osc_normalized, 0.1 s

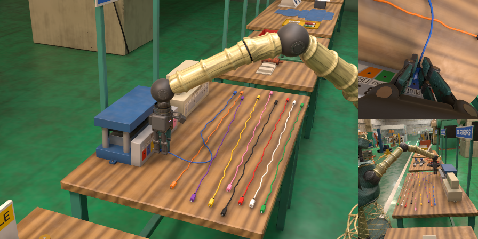R 935 -350 907, 0 0 -100, 66 75 0, 14. Base. Camera 1402 1055 1715, -32 -85 -42, -94 35 2

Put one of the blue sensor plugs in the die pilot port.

[0.027, -0.004, 0.002, 0.005, -0.005, -0.007, 1.00, 0.000, 0.000, 0.000]
